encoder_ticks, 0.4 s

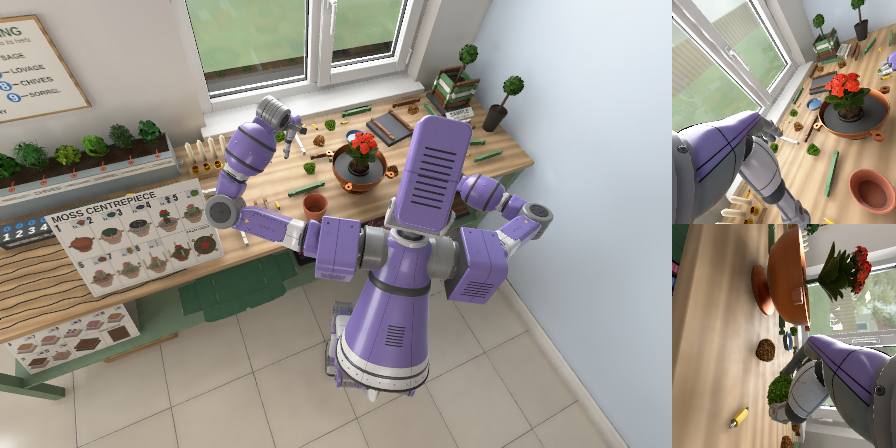R joints 111 54 -93 111 36 -32 -3, 609 -124 882, 70 -13 -71, 27 96 9, 25, tips 15 17 124, 15 72 125, 7 44 67, -10 41 59. L joints 137 86 -61 113 95 -94 20, 420 369 1133, 1 1 -100, -99 15 0, 96, tips 15 15 121, 21 -109 123, 4 -109 124, -13 -109 120. Torso joints 350. Base. Camera -389 218 1947, 54 -2 -84, 10 -99 9
3307,2664,990,3314,2462,1687,2012,25,15,17,124,15,72,125,7,44,67,-10,41,59,3604,3023,1349,3334,3132,973,2281,96,15,15,121,21,-109,123,4,-109,124,-13,-109,120,350,0,0,2048

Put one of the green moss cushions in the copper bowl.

3358,2662,961,3269,2667,1717,2033,11,15,22,124,15,68,124,6,44,67,-10,41,59,3604,3023,1349,3334,3132,974,2281,96,15,15,121,21,-109,123,4,-109,124,-13,-109,120,350,0,0,2048
